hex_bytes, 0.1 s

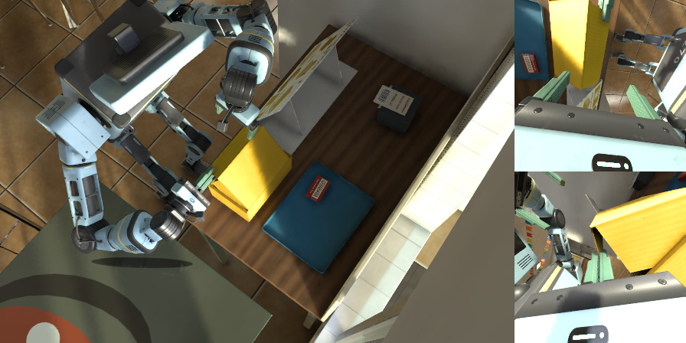R -213 1259 530, 61 -1 79, 50 78 -38, 2. L -128 1115 617, -16 99 6, -75 -16 65, 104. Base. Camera 2269, -5 92 39, 100 6 0

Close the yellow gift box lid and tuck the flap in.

7EC81E8027FA801774FFF8357788F07BF7E57DF0D6800800800
